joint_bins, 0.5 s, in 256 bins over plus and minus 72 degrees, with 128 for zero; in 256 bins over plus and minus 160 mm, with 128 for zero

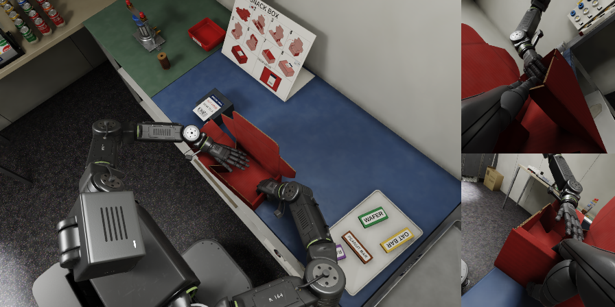R joints 79 28 -108 85 126 -43 -60, 455 -6 874, -16 7 -98, -9 99 8, 8, tips 13 30 103, 17 51 104, 3 51 104, -10 59 102, -23 51 91. L joints 32 63 -61 100 129 -31 -78, 446 176 864, 11 -41 -90, -37 83 -42, 26, tips 48 -86 63, 22 -120 81, 4 -129 86, -15 -122 82, -34 -102 73. Torso joints 765. Base. Camera 234 -277 1979, 20 40 -90, 75 -65 -12

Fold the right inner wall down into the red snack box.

130 127 127 128 127 126 131 0 129 133 125 128 123 126 128 124 127 128 126 128 128 125 128 127 127 129 126 129 127 128 80 129 128 127 128 128 128 128 128 128 128 128 128 128 127 127 128 128 128 128
